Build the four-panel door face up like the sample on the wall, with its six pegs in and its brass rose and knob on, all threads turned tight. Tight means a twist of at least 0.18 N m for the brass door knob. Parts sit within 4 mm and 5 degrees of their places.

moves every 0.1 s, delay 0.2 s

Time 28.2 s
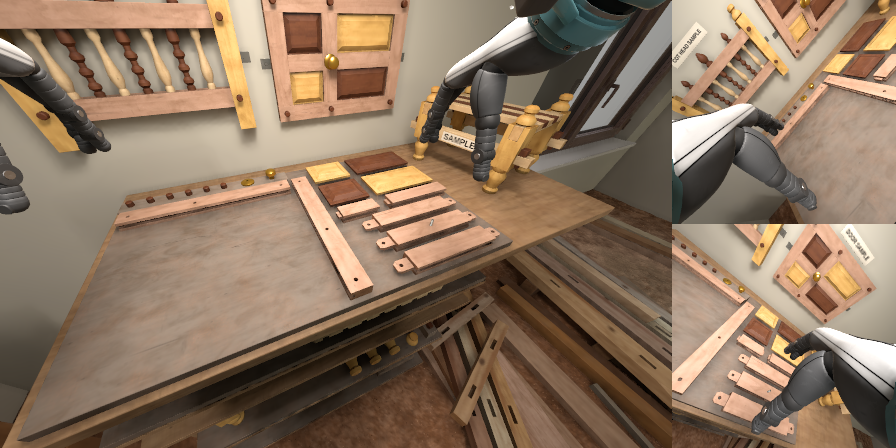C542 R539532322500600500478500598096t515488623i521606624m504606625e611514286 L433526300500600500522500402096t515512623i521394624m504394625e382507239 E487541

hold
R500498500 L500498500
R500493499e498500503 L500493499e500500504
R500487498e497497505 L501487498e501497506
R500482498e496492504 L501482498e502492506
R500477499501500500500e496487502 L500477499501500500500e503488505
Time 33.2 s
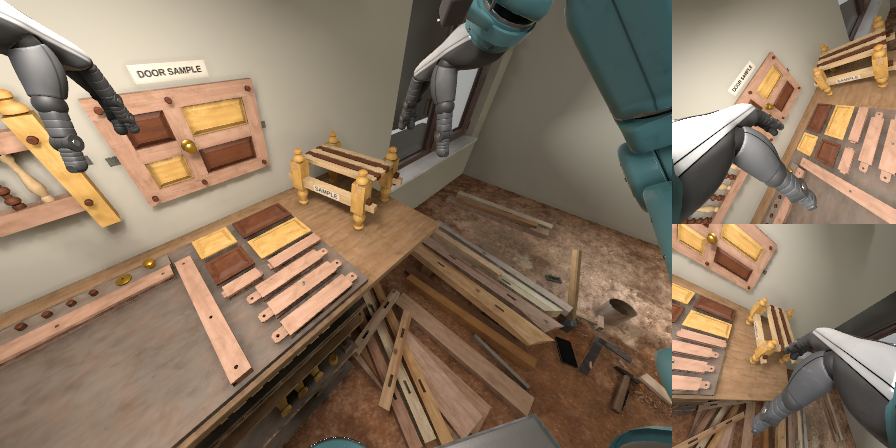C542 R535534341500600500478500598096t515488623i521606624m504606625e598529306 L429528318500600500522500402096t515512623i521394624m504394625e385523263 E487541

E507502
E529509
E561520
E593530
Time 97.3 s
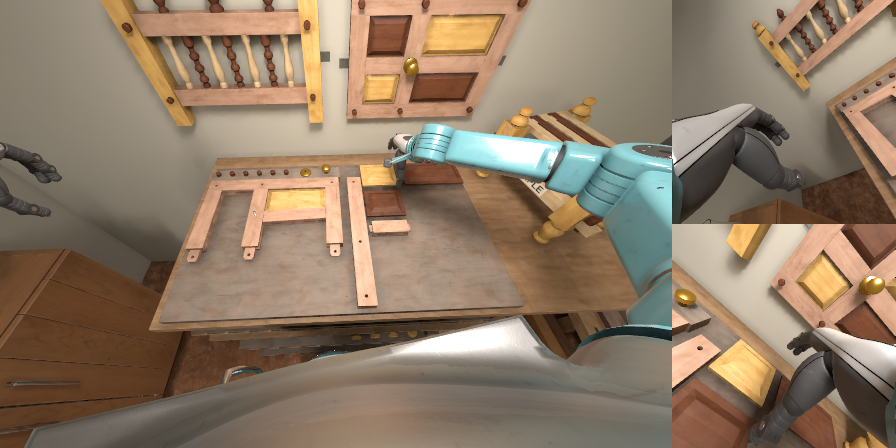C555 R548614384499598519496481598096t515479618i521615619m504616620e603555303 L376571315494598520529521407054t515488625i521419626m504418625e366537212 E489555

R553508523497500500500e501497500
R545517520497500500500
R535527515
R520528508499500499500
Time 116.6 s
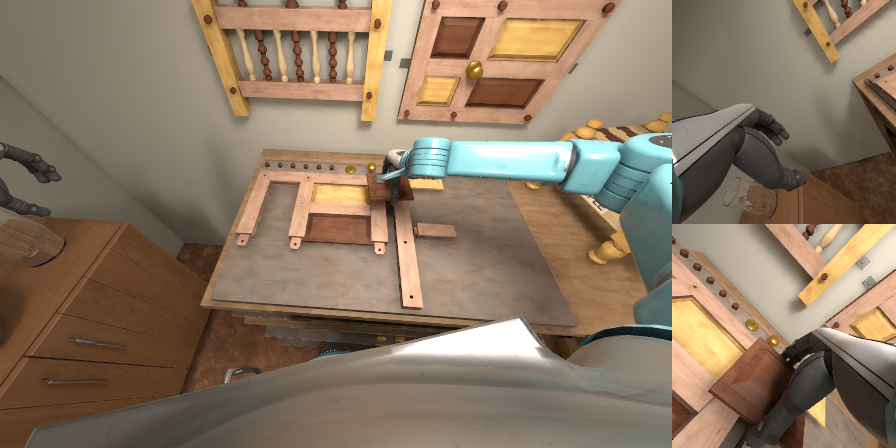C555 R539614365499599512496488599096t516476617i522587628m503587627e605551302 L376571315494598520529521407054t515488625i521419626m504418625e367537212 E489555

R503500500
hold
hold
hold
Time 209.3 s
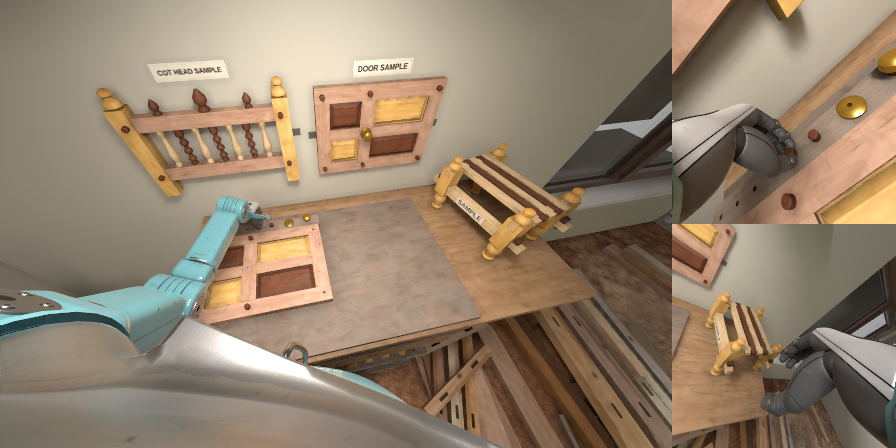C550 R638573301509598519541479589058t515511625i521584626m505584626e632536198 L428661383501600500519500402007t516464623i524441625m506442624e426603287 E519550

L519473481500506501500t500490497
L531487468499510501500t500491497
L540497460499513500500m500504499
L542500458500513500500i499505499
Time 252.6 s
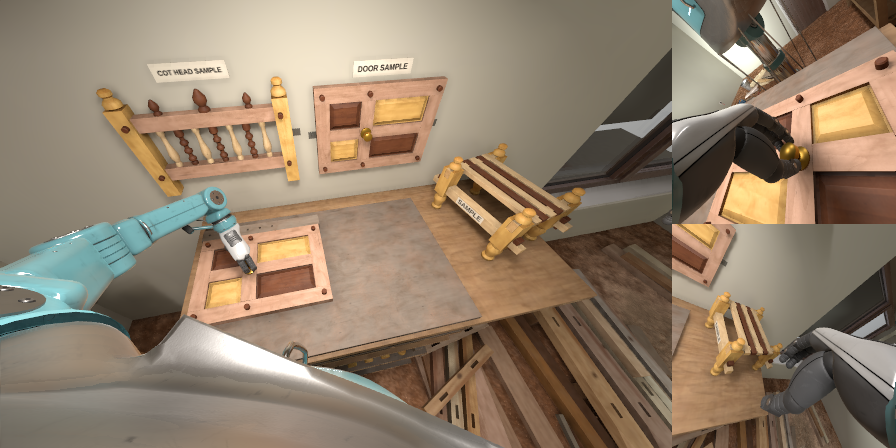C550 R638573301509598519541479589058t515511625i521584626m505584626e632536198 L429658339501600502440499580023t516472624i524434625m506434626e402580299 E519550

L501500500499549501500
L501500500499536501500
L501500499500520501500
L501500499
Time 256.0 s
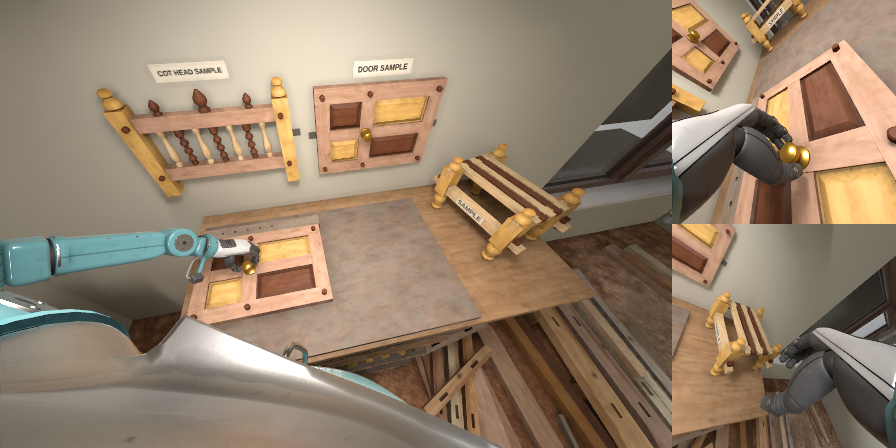C550 R638573301509598519541479589058t515511625i521584626m505584626e632536198 L429658339499600501422500438033t515477625i523429626m506429626e379563281 E519550

L501500499500482500500
L500500501500482500500
L499500501500482500500
L499500501500482500500
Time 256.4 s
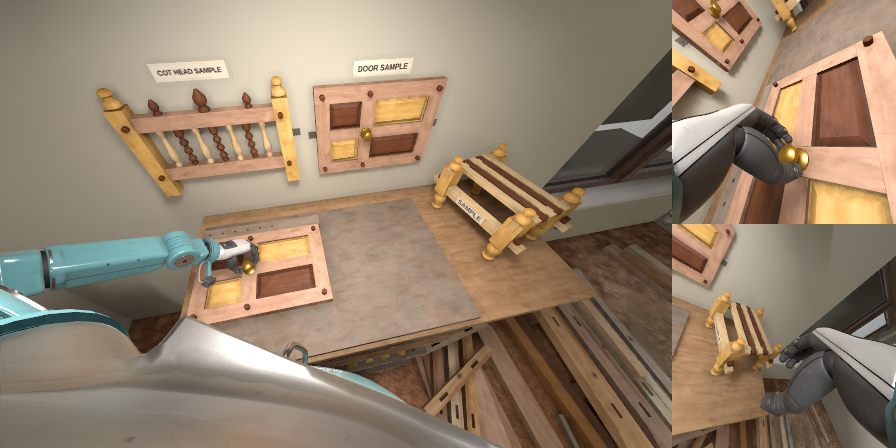C550 R638573301509598519541479589058t515511625i521584626m505584626e632536198 L430657338500600501440500420033t515477625i523429626m506429626e378565277 E519550

L501501500500471500500
L500501500500456500500
L498500500500447500500
L499499500500444500500
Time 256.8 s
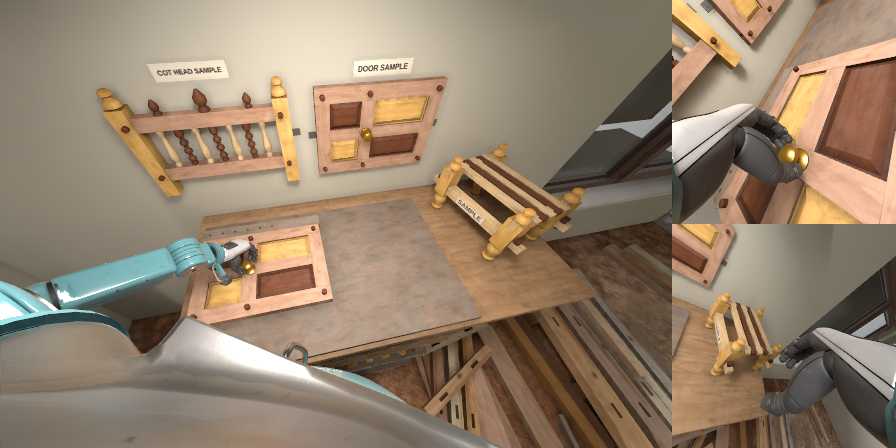C550 R638573301509598519541479589058t515511625i521584626m505584626e632536198 L430658338500600500473500404033t515477625i523429626m506429626e380576266 E519550

L501499501500444501500
L502500501500445501500e563543503
L503500501500446500500
L503500501500446500500
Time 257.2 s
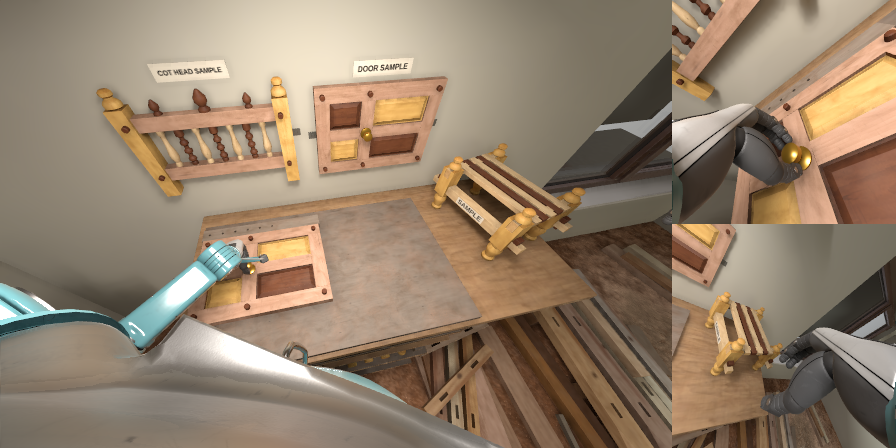C550 R638573301509598519541479589058t515511625i521584626m505584626e632536198 L429657338500600500552500414033t515477625i523429626m506429626e401601253 E519550

L503500500499453500500
L504500501499462500500e539506525
L503500501499477500500
hold
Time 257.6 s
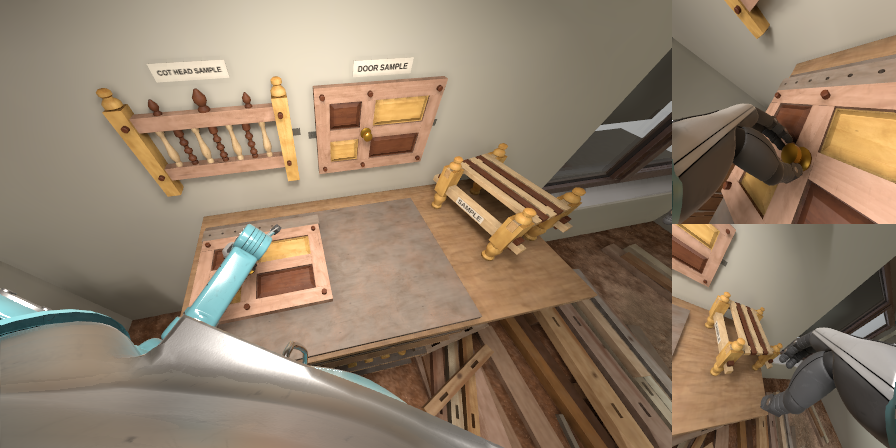C550 R638572301509598519541479589058t515511625i521584626m505584626e632536198 L429657338501600500596499471034t515478625i523429626m506429626e426612260 E519550

L501500500500499501500
hold
hold
hold
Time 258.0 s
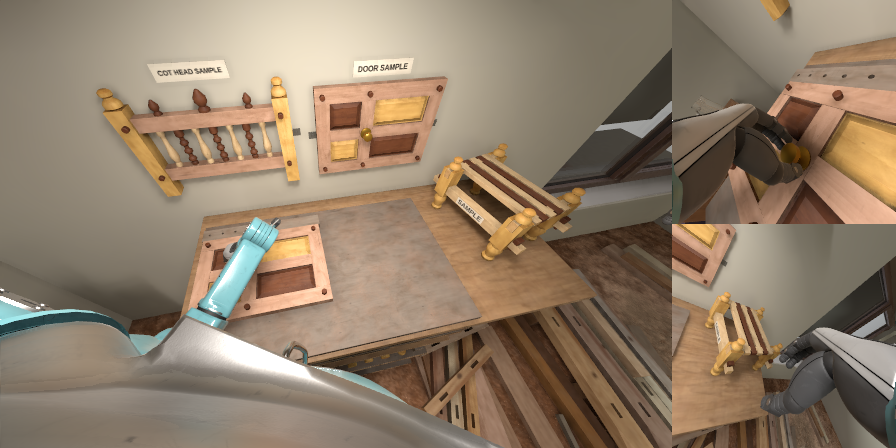C550 R638573301509598519541479589058t515511625i521584626m505584626e632536198 L430657338500600500599500485034t515478625i523429626m506429626e432613265 E519550

hold
L499500501
hold
L500500501
hold
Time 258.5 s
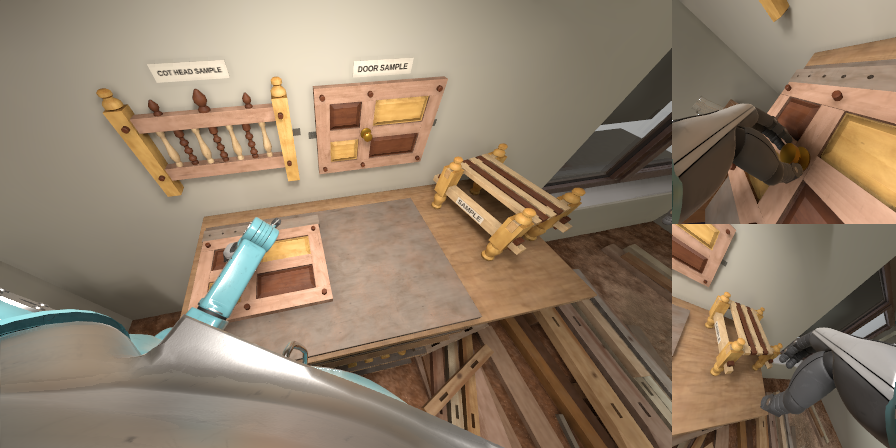C550 R638573301509598519541479589058t515511625i521584626m505584626e632536198 L430658339500600500599500485034t515478625i523429626m506429626e432613265 E519550

hold
L500500500500501500500t500497500i500502500m500502500
L500501500500503500500t500494500i500506500m500506500
L499501500500505500500
L499500500500508500500t500495500i500505500m500505500
L500500500500517500500t500497499i500501499m500501499
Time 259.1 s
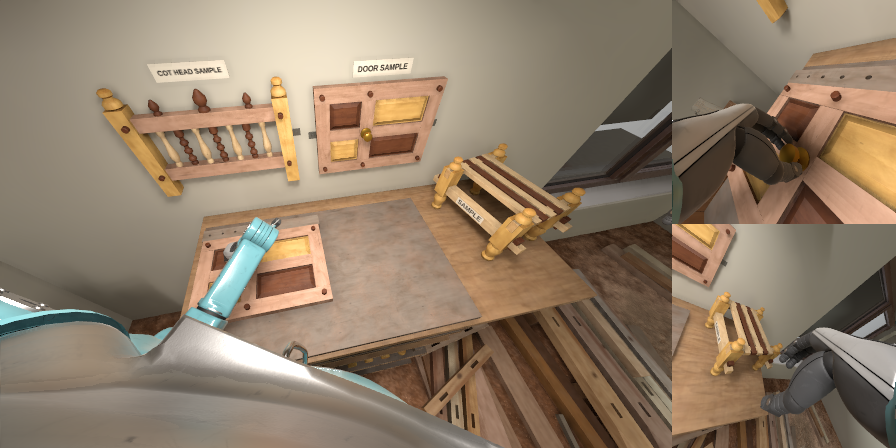C550 R638573301509598519541479589058t515511625i521584626m505584626e632536198 L430658339500600500598500482027t515474625i523433626m506433626e431612264 E519550

L500500500500529500500t500493498i500502499m500502498
L499500500500543500500t500489497i500503499m500504498
L499500500500553500500e439478478
L499500500500558500500i499504499m500505498
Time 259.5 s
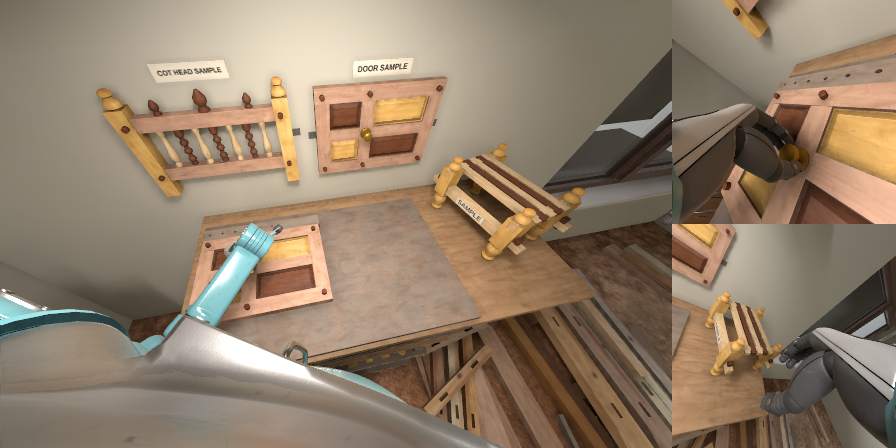C550 R638573301509598519541479589058t515511625i521584626m505584626e632536198 L430658339500600500587500451024t516473624i524435625m506434625e419610258 E519550

L499500500500560500500i499504499
L499500500500560499500e433445510
L500500500500558499500
L500500500500549499500
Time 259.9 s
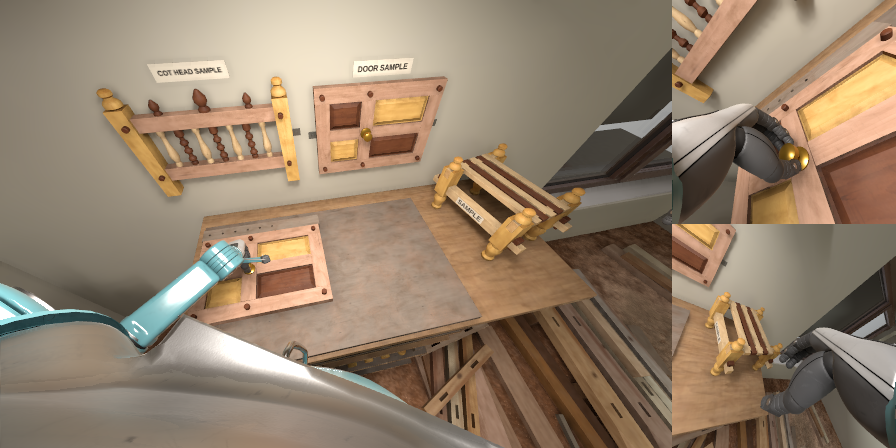C550 R638573301509598519541479589058t515511625i521584626m505584626e632536198 L430658339499600500531500405023t516472624i524435625m506434625e398599254 E519550

L500500500500540499500
L500500500500535499500
L499500500500530500500
L499499500500523500500e499474527
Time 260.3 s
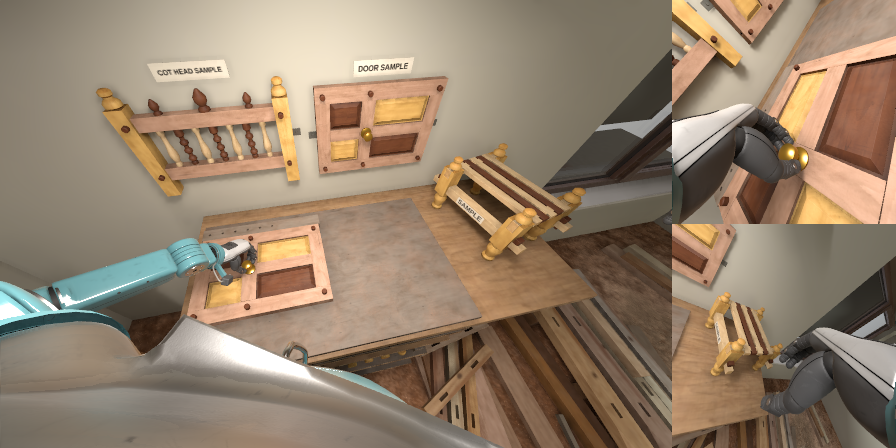C550 R638572301509598519541479589058t515511625i521584626m505584626e632536198 L430658338500600500459500409023t516472624i523435625m506434625e380575267 E519550

L499499500500518500500
L499500501500517500500
L499500501500518500500
L499500501500518500500
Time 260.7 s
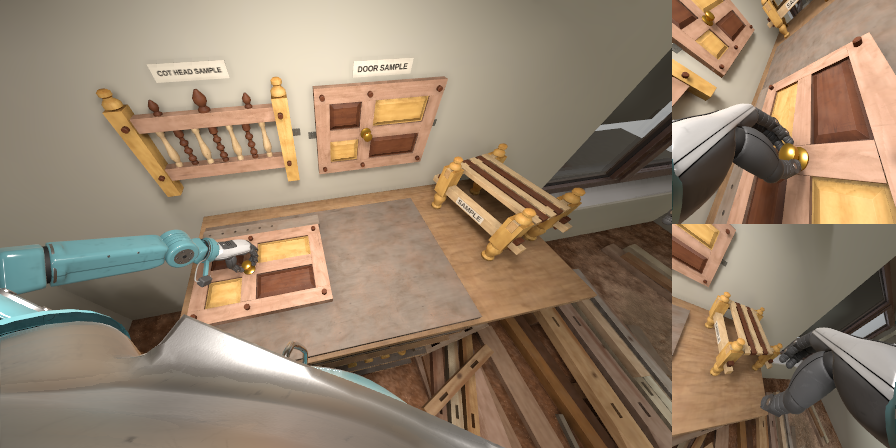C550 R638573301509598519541479589058t515511625i521584626m505584626e632536198 L430658338500600501429500429023t516472624i523435625m506434625e378563279 E519550

L500500501500519500500t497490498m500505499e503507502
L500500500500529500500
L500500501500543500500
L500500501500552500500
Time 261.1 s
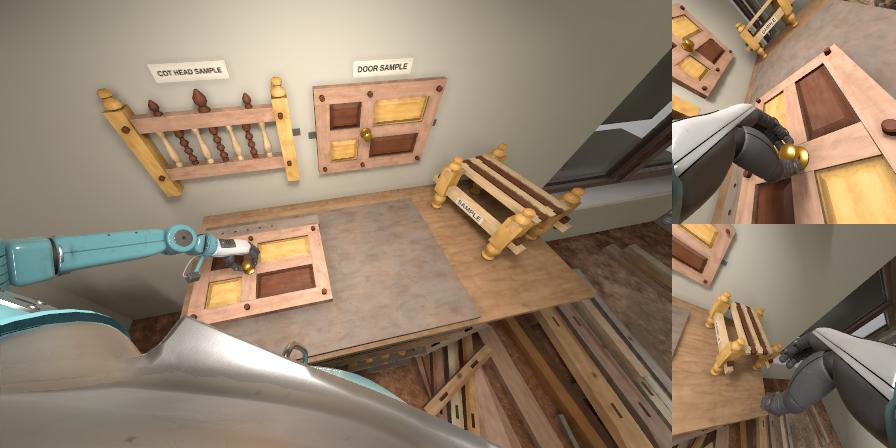C550 R638573301509598519541479589058t515511625i521584626m505584626e632536198 L429658339500600501413500450023t517472624i524435625m506434625e379564282 E519550

L501500501500557500500
L501500501500559501500
L501500500500560501500e539513537
L501500500500560501500t496491497i499505499
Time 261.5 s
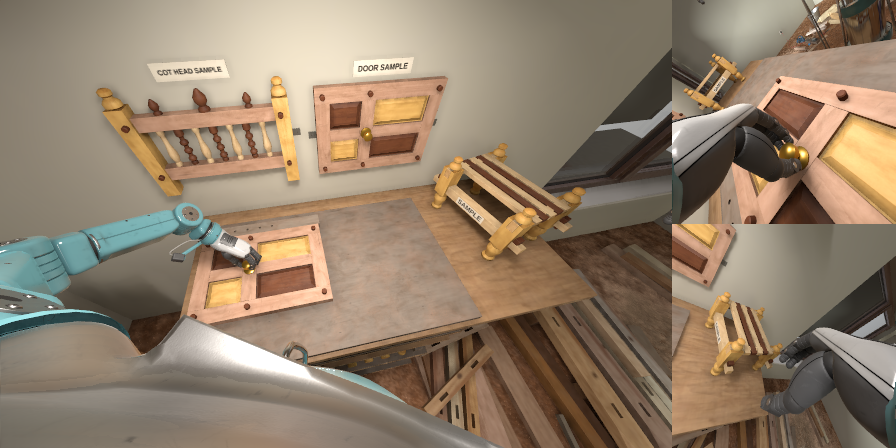C550 R638572301509598519541479589058t515511625i521584626m505584626e632536198 L429658339501600502402500518023t517471625i524434625m506434625e388574288 E519550

L501500500499561502500
L501500500499561502500
L501500500500560501500
L501500500500553501500
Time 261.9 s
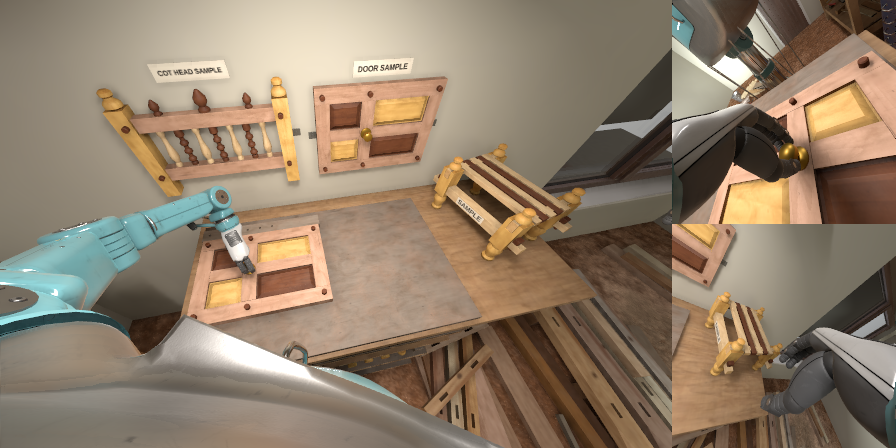C550 R638573301509598519541479589058t515511625i521584626m505584626e632536198 L429658339501600502451499587023t515472624i524435625m506434626e404578302 E519550

L502500500500541501500
L502500499500526501500
L501500499500512501500
Lt500490498i500504499
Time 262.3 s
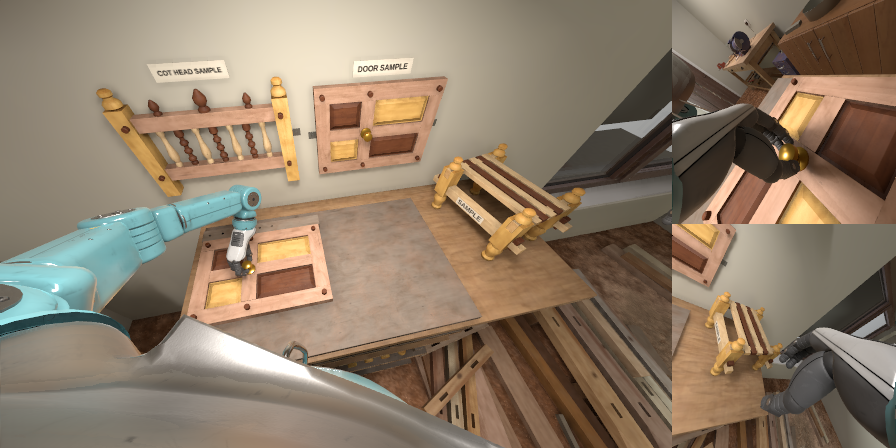C550 R638573301509598519541479589058t515511625i521584626m505584626e632536198 L429658339501600501528499596023t514472624i523435625m506434626e411578307 E519550

hold
hold
hold
L501500500500498500500t500493498i499503499m500504498
L501499500500495500500t500497500i500501500m500501500
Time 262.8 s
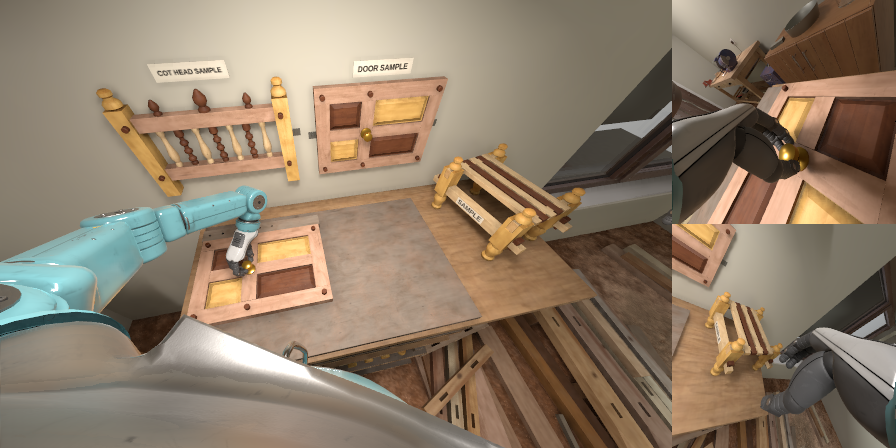C550 R638573301509598519541479589058t515511625i521584626m505584626e632536198 L429658339501600501534499594023t514472624i524435625m506434625e411579307 E519550

L501499499500488500500t500501500i500499500m500499500
L500500499500478500500t500501500i500499500m500499500
L500500500500464500500t500502500i500498500m500498500e493499497
L499500500500452499500t500502500i500498500m500497500
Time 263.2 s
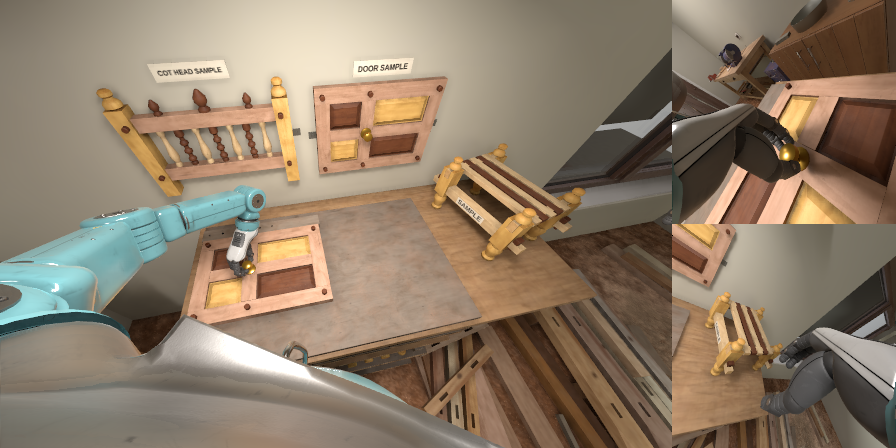C550 R638573301509598519541479589058t515511625i521584626m505584626e632536198 L430658339501600501525499597025t514473625i524434625m506433626e411579307 E519550

L499500500500446499500t500504500i500496500m500496500
L499500500500446500500
L500500500500446500500t501502500m500499500
L500500500500445499500e465492471
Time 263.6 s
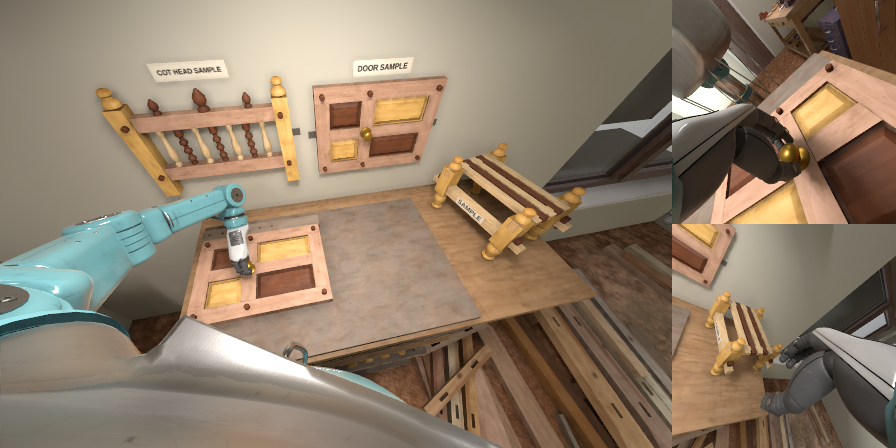C550 R638572301509598519541479589058t515511625i521584626m505584626e632536198 L430658339501600501462499592030t514476625i524432626m506430626e405579303 E519550

L499500499500445499500
L499500499500446499500
L500500500500446499500
L500500500500448499500
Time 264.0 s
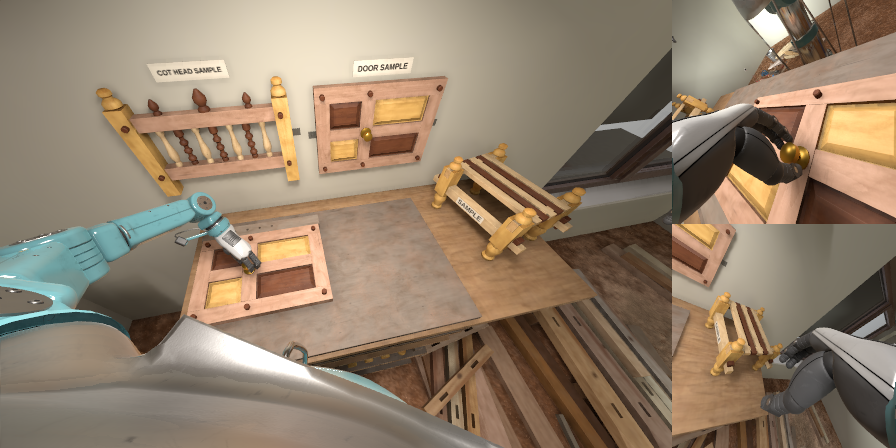C550 R638572301509598519541479589058t515511625i521584626m505584626e632536198 L429658339500600501404499527034t515478625i524429626m506429626e388574288 E519550

L501499499501461499500
L501500499501475500500
L501501499500481500500e495486502
L501500500500483500500
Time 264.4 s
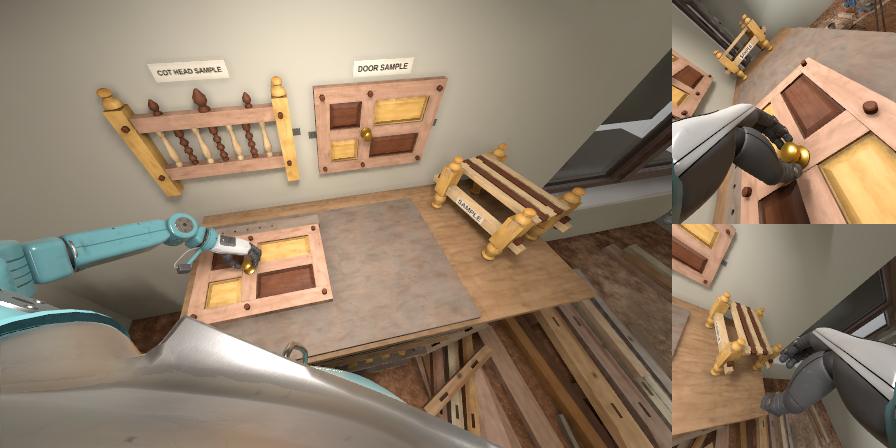C550 R638572301509598519541479589058t515511625i521584626m505584626e632536198 L429657339500600501406500466034t515478625i524429626m506429626e381568282 E519550

L500500500500483500500
L500501499500483500500
L500500499500484500500
L501499499500485499500
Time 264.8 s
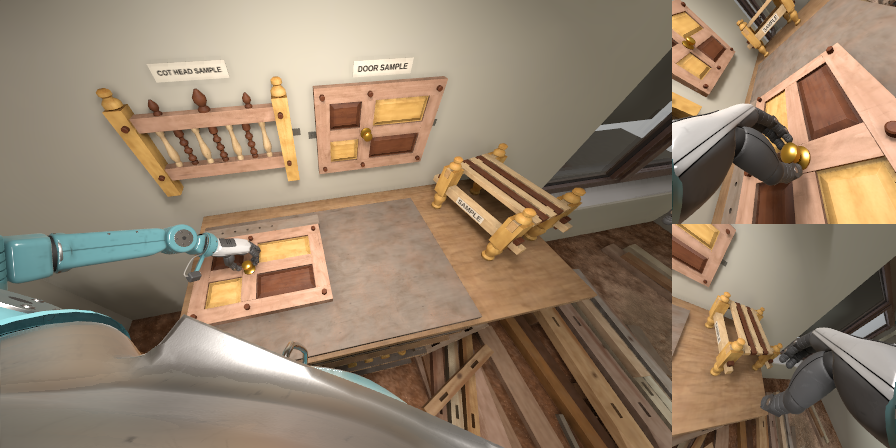C550 R638573301509598519541479589058t515511625i521584626m505584626e632536198 L429658339499600501420500440034t515478625i524429626m506429626e379561282 E519550

L501500499500485499500e497509486
L501501499500485499500
L499500500500484500500
L499499502500485500500
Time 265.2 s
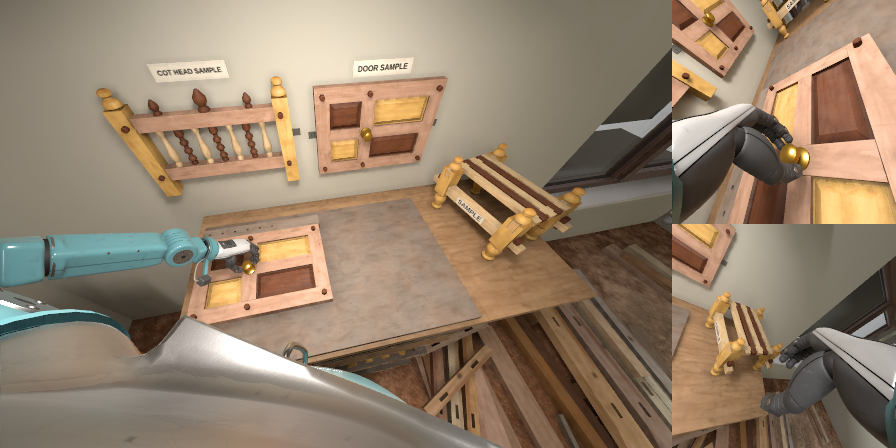C550 R638573301509598519541479589058t515511625i521584626m505584626e632536198 L430658338500600501433500426034t515478625i524429626m506429626e378562280 E519550

L500500501500485500500
L501501500500479500500
L501501500500464500500e514543466
L499500500500451500500
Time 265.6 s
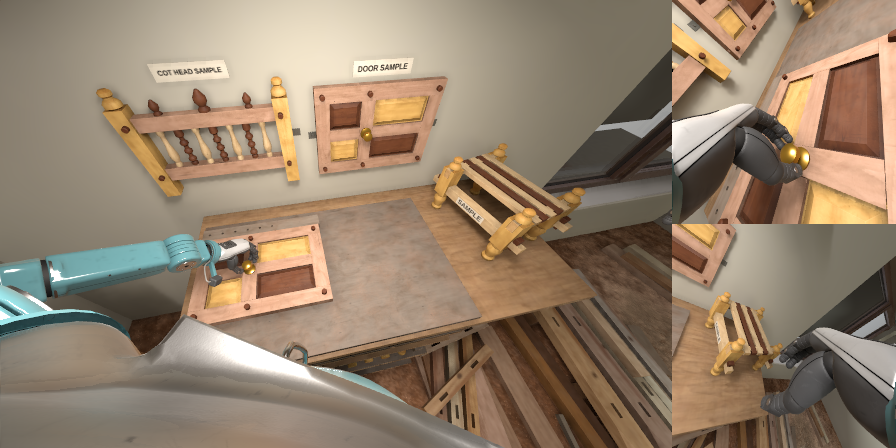C550 R638573301509598519541479589058t515511625i521584626m505584626e632536198 L430658339500600500451500413034t515478625i524429626m506429626e378569273 E519550

L499499500500446501500
L500500501500445501500e552557481
L501500501500445500500
L502500501500445500500
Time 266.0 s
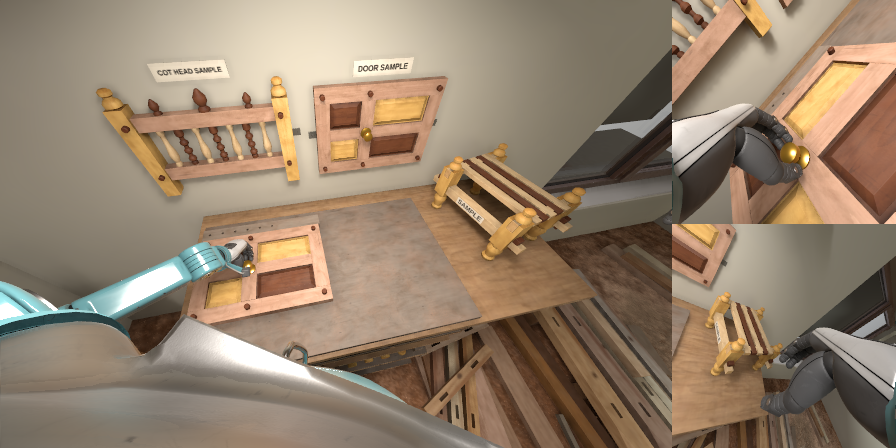C550 R638572301509598519541479589058t515511625i521584626m505584626e632536198 L429658339500600500513500401034t515478625i524429626m506429626e389590258 E519550

L503500500500445500500e562533516
L503500501500449500500
L503500501499457500500
L503500501499469500500
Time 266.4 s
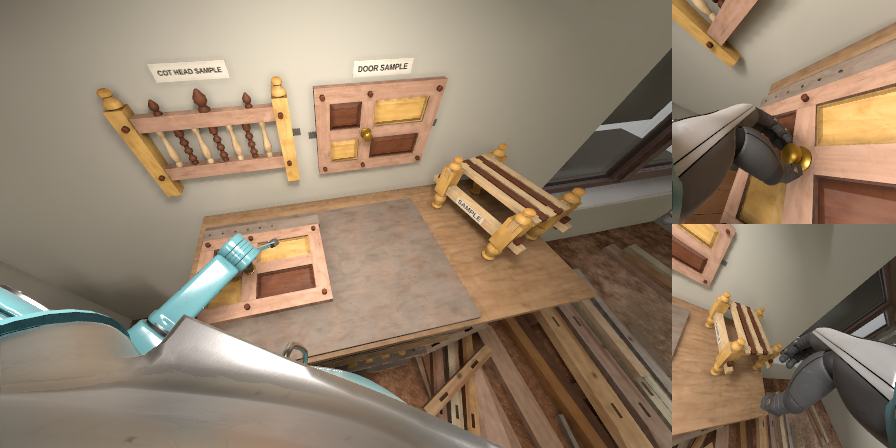C550 R638573301509598519541479589058t515511625i521584626m505584626e632536198 L429658339501600501581500442034t515478625i524429626m506429626e413608259 E519550

L503500501499485501500
hold
hold
L500500501500502500500t500496500i499502500m500502500
